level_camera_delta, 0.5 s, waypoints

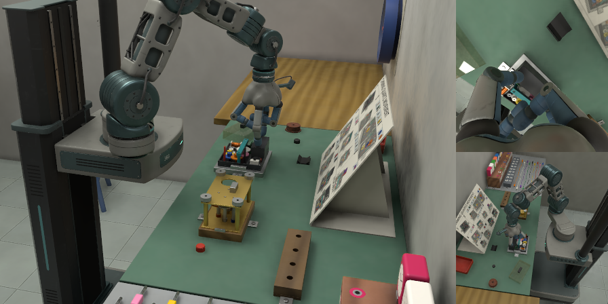R 101 535 1348, 0 100 0, -23 0 -97, 51, tips 0 -35 157, -23 0 98, 0 35 158, -21 0 124. Base. Camera 617, 1 40 92, 100 -2 0

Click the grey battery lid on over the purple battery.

R500511500500500500499t500500500i500500500m500499500r500500500 B500500500
